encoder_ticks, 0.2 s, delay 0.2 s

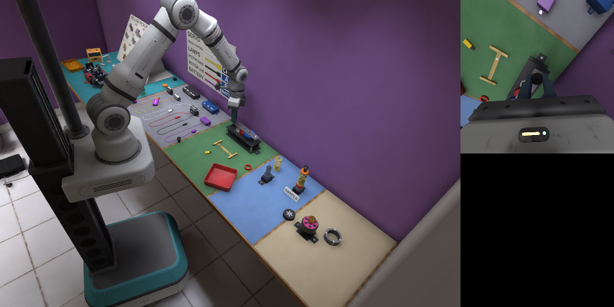R joints -13 39 104 -1 37 49, 582 121 94, 0 -1 -100, 58 81 0, 22. Torso joints 532. Base. Camera 108 -852 853, 32 66 -67, 92 -38 7
1897,2492,3227,2040,2473,2611,22,532,0,0,2048

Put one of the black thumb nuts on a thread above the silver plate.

1896,2490,3231,2041,2467,3187,37,532,0,0,2048
